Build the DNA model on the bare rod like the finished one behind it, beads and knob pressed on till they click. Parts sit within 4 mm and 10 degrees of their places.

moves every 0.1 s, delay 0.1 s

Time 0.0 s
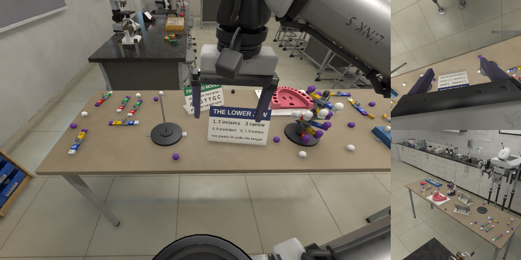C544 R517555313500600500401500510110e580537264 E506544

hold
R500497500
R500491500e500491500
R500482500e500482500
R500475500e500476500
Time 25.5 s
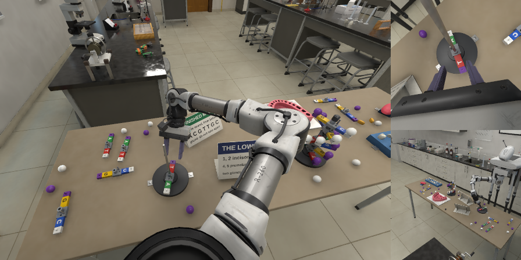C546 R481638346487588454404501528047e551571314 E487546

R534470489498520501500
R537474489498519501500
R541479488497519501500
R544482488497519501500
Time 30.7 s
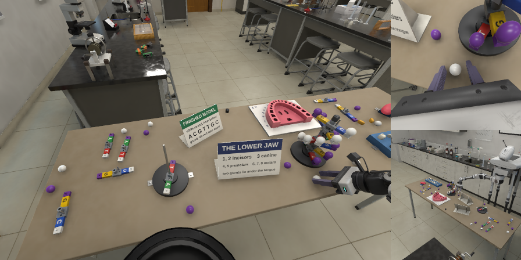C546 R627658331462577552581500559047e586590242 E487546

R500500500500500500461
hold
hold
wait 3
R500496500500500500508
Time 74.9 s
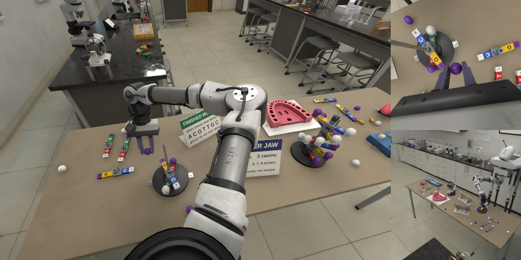C546 R458635349503594466401500490028e531562325 E487546

R520505505
R508509502
R501507500
hold
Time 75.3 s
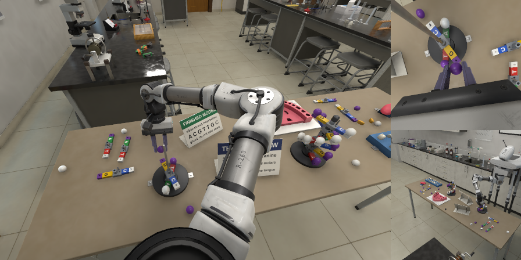C546 R468637351504594465401500489028e537562322 E487546

hold
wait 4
R500501497500500500490
R501504493
R501510491
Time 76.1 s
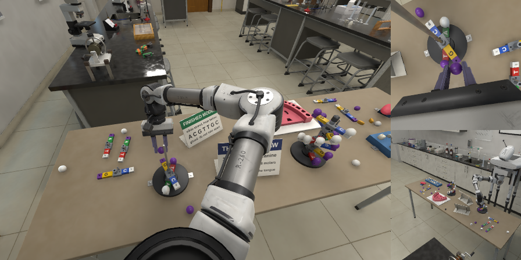C546 R468637351504594466401500489028e537562322 E487546

R502515491
R501516494
R500514498
R500511500
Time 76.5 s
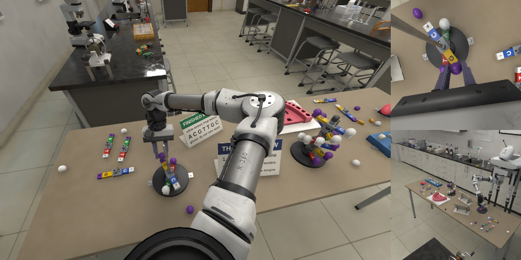C546 R469643347504594465401500489027e539564322 E487546

R500510500499500500500
R500508500497500498500
R499507500496500497500
R499509500496500498500
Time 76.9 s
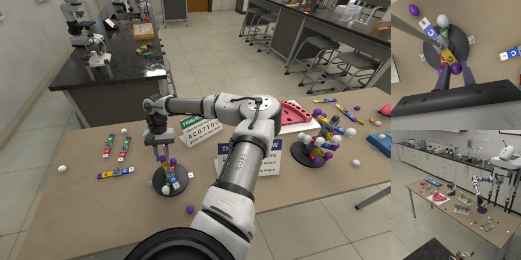C546 R469647347505593464401501489027e538567323 E487546

R500514501498500499500
R500517501
R500519501
R500519501
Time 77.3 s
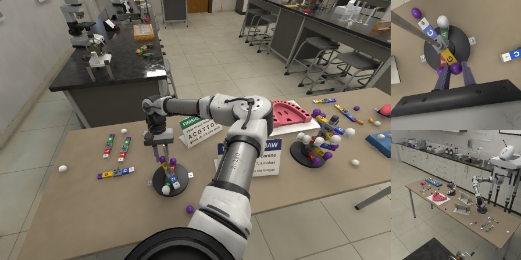C545 R468648348507591460401503489027e535569325 E487546

hold
hold
R500513500
R500510501
R500505500
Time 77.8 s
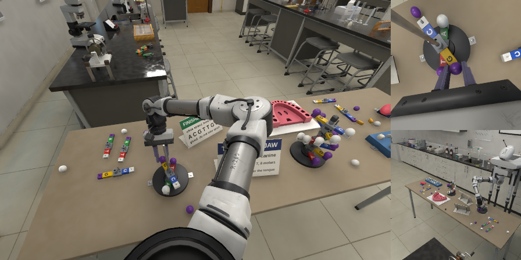C545 R468649348507591460401502489027e535570325 E487546

R500500500
R500496500503500501500
R500494500505500502500
R500493500504500502500
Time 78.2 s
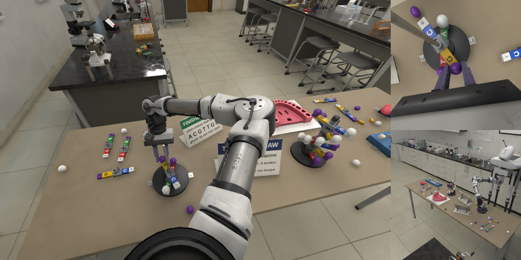C546 R469648347506592461401502489027e536568323 E487546

R500495500502500502500
R500497500501500501500
hold
hold
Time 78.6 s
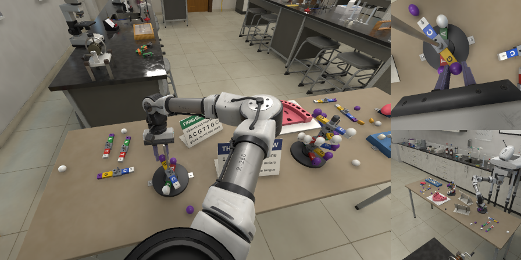C546 R469646347504594465401500489027e539567322 E487546

hold
hold
R500503500
R500505500500500500510
R500504500
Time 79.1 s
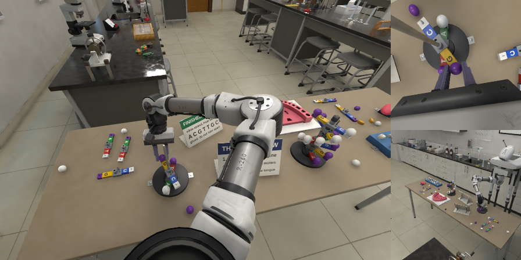C546 R469646347504594466401500489027e539567322 E487546

hold
hold
hold
hold
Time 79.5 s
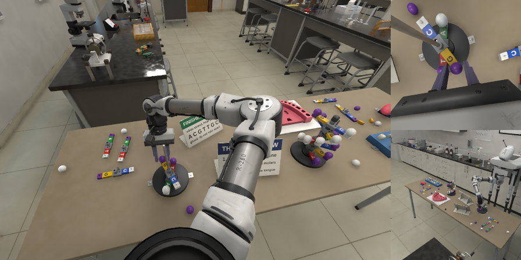C546 R469647347504594466401500489037e539567322 E487546

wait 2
R500496502
R499491504500500500510
R498483506500502500500
R495477508499505500500e496487500
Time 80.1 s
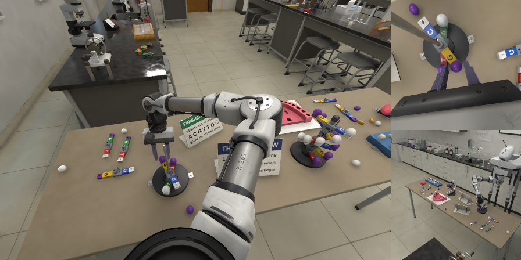C546 R468645348504594466401500489039e538566322 E487546

R486476508498510500500
R473480506498514500500
R460488502498517500500
R450494500497518500500
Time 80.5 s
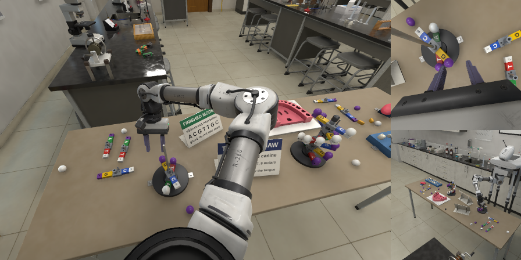C546 R461635351498593464400500505047e535562323 E487546

R444499497497518500500
R442502496498518500500
R442503496498518501500e467503510
R442502496498518501500
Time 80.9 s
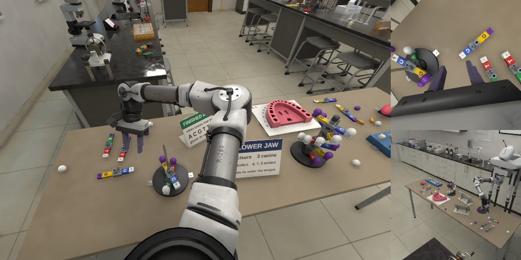C546 R438635351488592462405500531047e522564329 E487546

R442502496498518501500
R441503495498518501500
R442504496498518502500
R442504497498518502500
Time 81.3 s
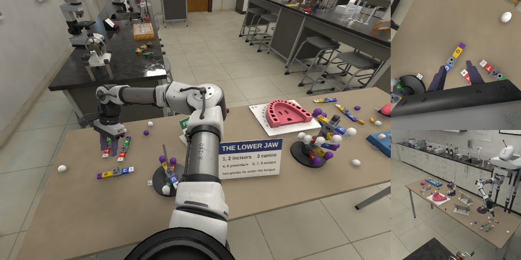C546 R413636349477590464416500554047e507566332 E487546

R442505497498519502500
R442506496498519501500
R443509497499518501500e461504498
R443510497499518502500e461502496
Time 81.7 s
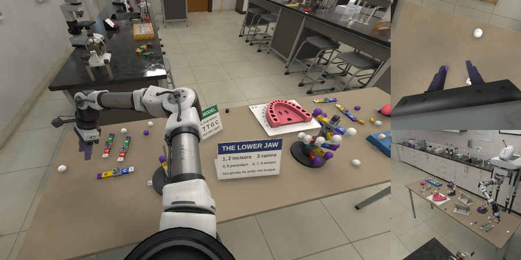C546 R389638348467589468433501574047e492569333 E487546

R445513498499518502500e463506494
R448515498499518502500
R457517499500516502500
R468516499500513502500
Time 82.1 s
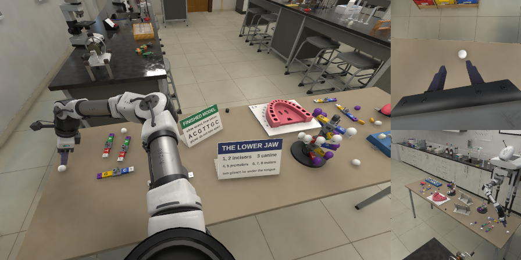C546 R367643347457587476453501588047e475571331 E487546

R481514500500509501500
R490510500500505501500
R497506500
R500503500501501500500
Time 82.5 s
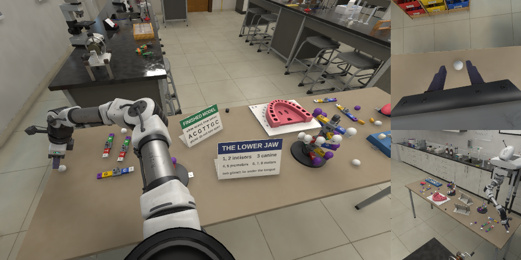C546 R360648347453586481463500593047e468574329 E487546

R500500500
hold
hold
hold
R499503500
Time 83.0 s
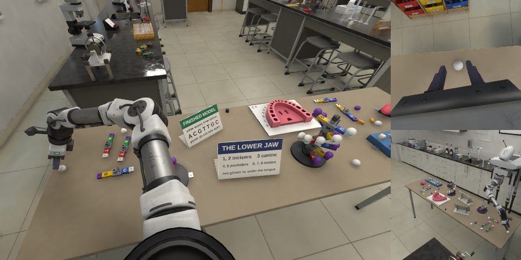C546 R360648347453587482464500593047e468574329 E487546

R497506500
R495513500499500500500
R494518501
R496521501
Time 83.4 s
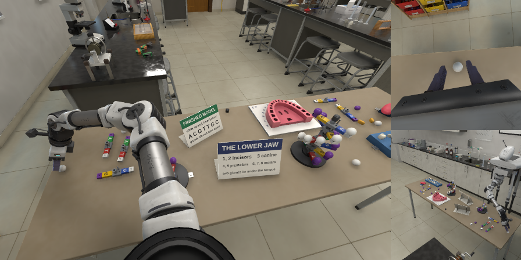C546 R358652348453587482464500593047e467576328 E487546

R498520500500500501500
R500515500
R500510500
hold
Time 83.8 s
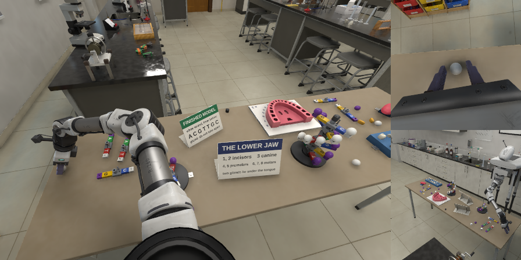C546 R357659348453586481464500593047e465582328 E487546

R500502500
hold
R500500500500500500460
R500500500500500500460
R500500500500500500460
hold
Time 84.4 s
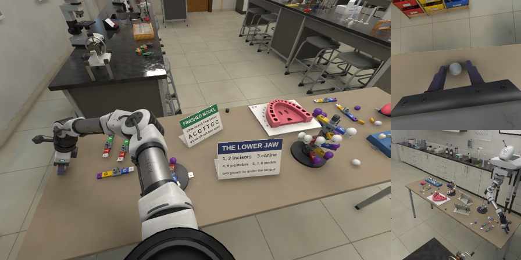C546 R357660348453586481464500593047e465583327 E487546

R500500500500500500460
R500500500500500500470
hold
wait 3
R500495500500500500508
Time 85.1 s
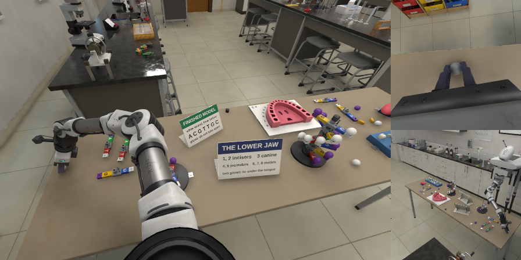C546 R357660348453586481464500593026e465583327 E487546

R501489500
R505481498
R512476496
R524473491
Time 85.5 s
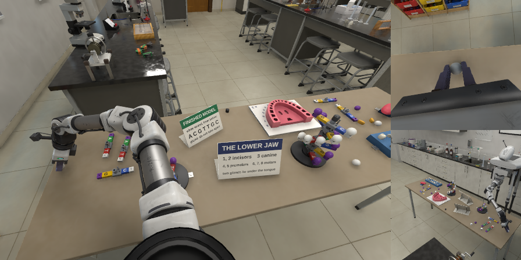C546 R359654347453586482464500593027e466580328 E487546

R536472487500499500508
R546473483e548466508
R550475482e551465504
R552478481
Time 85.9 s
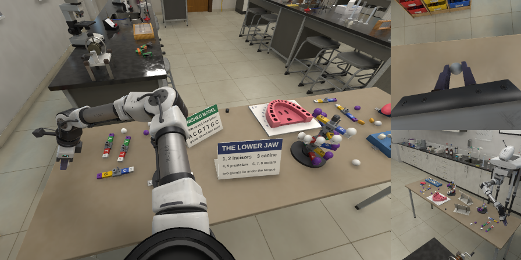C546 R374644341453586482464500593028e482568332 E487546

R553480481
R553480481
R553481481
R554482481
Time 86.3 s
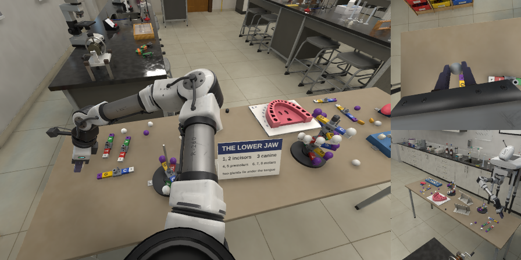C546 R396635333453586482464500593028e503556331 E487546

R554483481
R554484481e558491480
R554484482e558497477
R555485483500500500500e558498472
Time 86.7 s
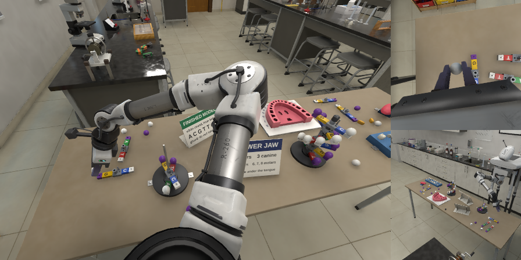C546 R418629325453586481464500593028e525548324 E487546

R555485482e559508469
R555486482e560511464
R556487484
R556489485
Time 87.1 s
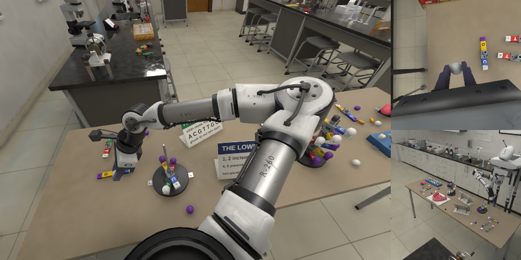C546 R440623317453586482464500593028e549550311 E487546

R556491485
R558493487
R558497491
R556503498
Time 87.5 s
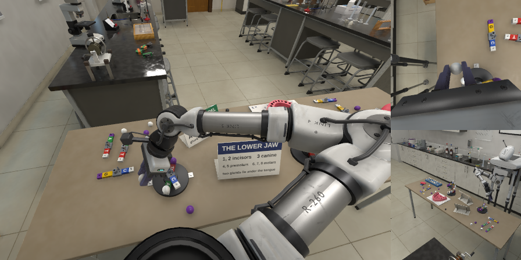C546 R464619311453586482464500593028e570552290 E487546

R552511505
R544520516e515516472
R535528525e507516490
R524531528
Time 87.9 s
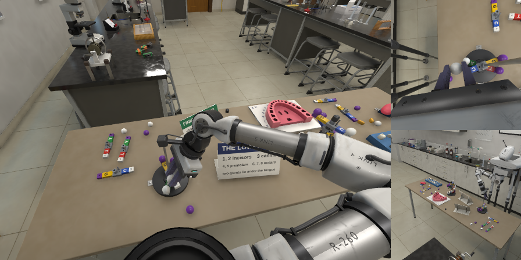C546 R483625314453586481464501593028e580559271 E487546

R514529524
R507521516
R503514509501500500500
R500507503
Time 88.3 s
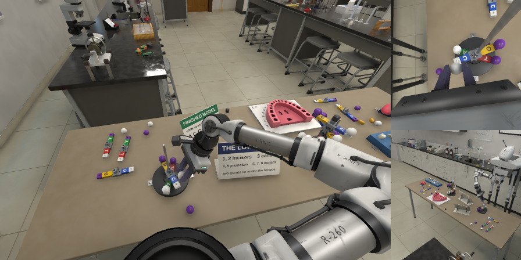C546 R489635322453586481464501593028e580565274 E487546

R500503501
hold
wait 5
R496500498500500500490
R492502496
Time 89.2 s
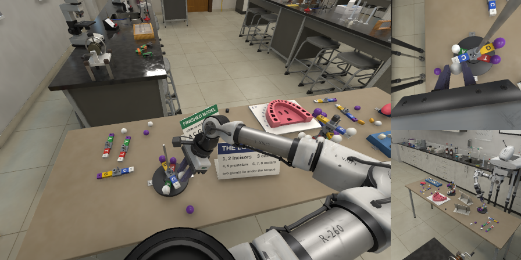C546 R489637322453586481463500593028e580566274 E487546

R488507493
R486512492
R489514495
R495513498
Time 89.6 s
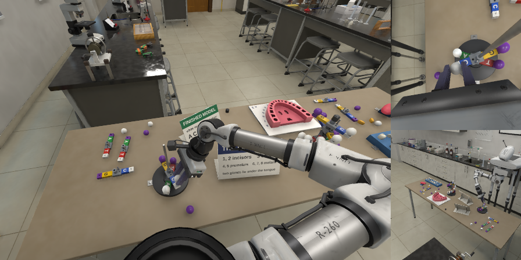C546 R485639320453586481463500593027e579567277 E487546

R499512500
R500512500
R501510500502500501500
R501508499504500502500
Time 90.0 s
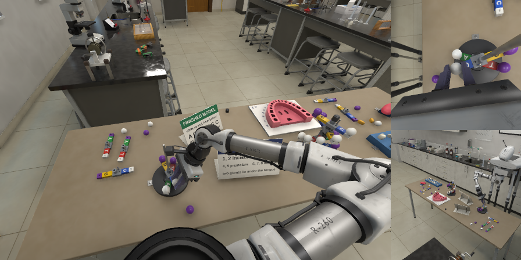C546 R483644320453586481463500593026e579570279 E487546

R500508499505500503500
R500511499504500502500
R500514500
R501517500
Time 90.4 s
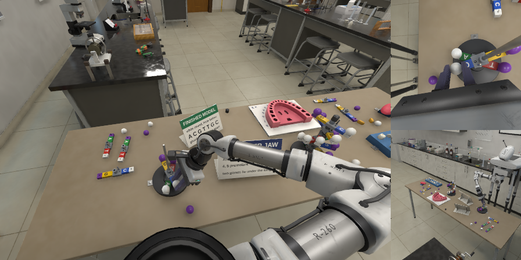C545 R483647320449585487464493593026e580572275 E487546

R501517500
hold
hold
hold
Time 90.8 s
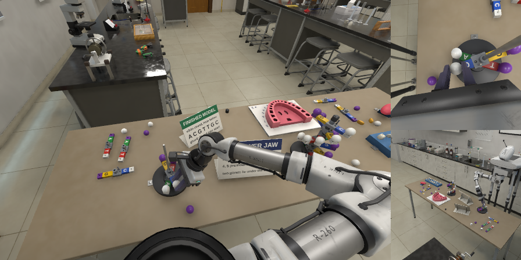C545 R483648320448585487464492593027e581574275 E487546

R501509500
R501504500
R501499500498500497500
R500495500496500496500
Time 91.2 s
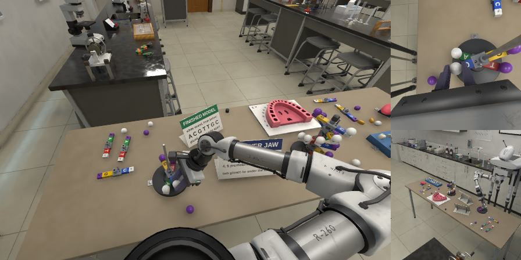C546 R483647320449585486463493593026e581573275 E487546

R500493500496500496500
R500492500497500497500
hold
R500498500499500500500
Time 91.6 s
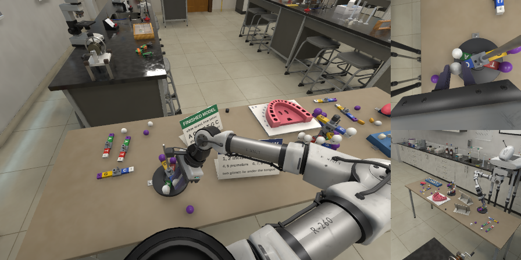C546 R484645320453587482463500593026e579570278 E487546

R500500500
hold
hold
R500503500
R500505500500500500511
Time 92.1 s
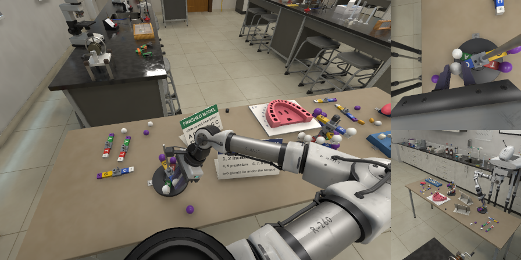C546 R483645320453586481463500593026e579570279 E487546

R500504500
hold
hold
hold
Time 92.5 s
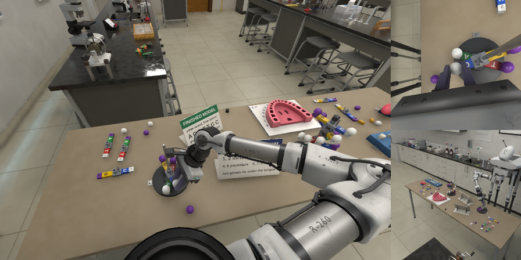C546 R484646320453586481463501593026e579570279 E487546

hold
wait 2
R501496501
R503491501500500500503
R505487502500501500500
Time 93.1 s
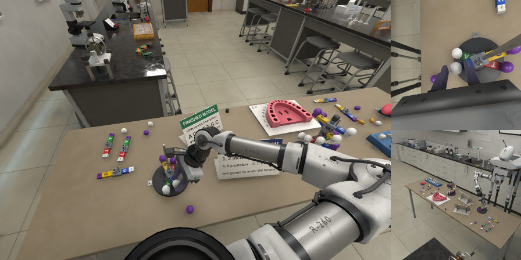C546 R484646320453586481463500593037e579570279 E487546

R506485502500502500500
R505485504500506500500
R504487506500510500500
R502488509500514500500
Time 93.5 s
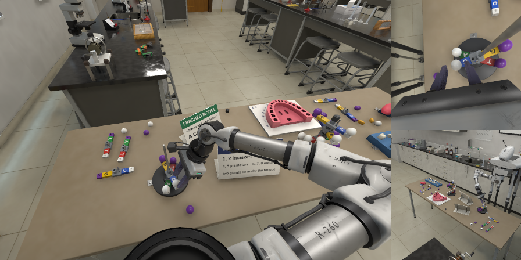C546 R486640321453586483467500594040e580567275 E487546

R502488513500517500500
R501489517500519500500
R501491519500520500500
R501494521500521500500
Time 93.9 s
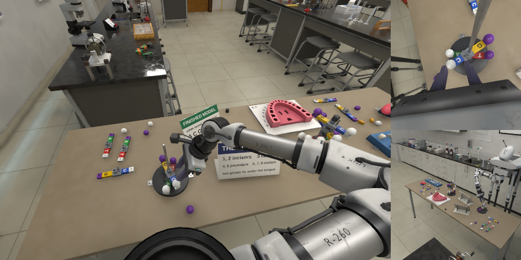C546 R487635326450586494489500599040e581562272 E487546

R500496523500521500500
R500497525500520500500
R500498526500520500500
R500499526500520500500
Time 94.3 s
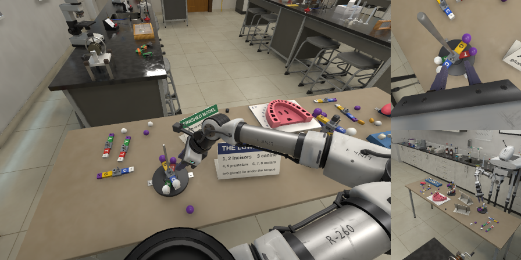C546 R487633335451586509519500598040e579556272 E487546

R501500526500520500500
R503500526500520500500e493491510
R504500526500520500500e496498509
R506500525500520500500e499507508
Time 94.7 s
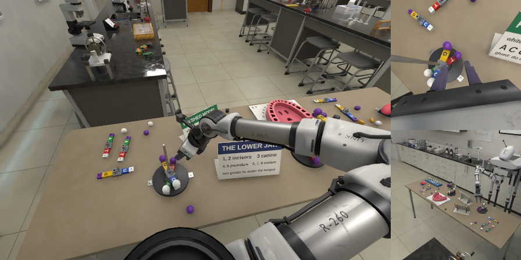C546 R488632346455586523545500589040e576550277 E487546

R508501525500520500500e498505508
R510501524500521500500e495497508
R512501523500521499500e493490508
R514500521500520499500e497499506
